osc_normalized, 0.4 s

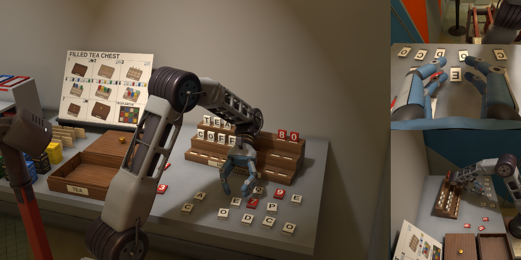R 612 -239 827, -85 -5 -52, -6 100 0, 34, tips 18 -25 147, 18 25 147, -18 25 147, -18 -25 147. Base. Camera -333 -499 1510, 83 34 -44, 35 -94 -6

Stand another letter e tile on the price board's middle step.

[-0.001, -0.001, -0.065, 0.000, 0.000, 0.000, 0.47, 0.000, 0.000, 0.000, 0.000, 0.000, 0.000, 0.000, 0.000, 0.000, 0.000, 0.000, 0.000, 0.000, 0.000, 0.000]
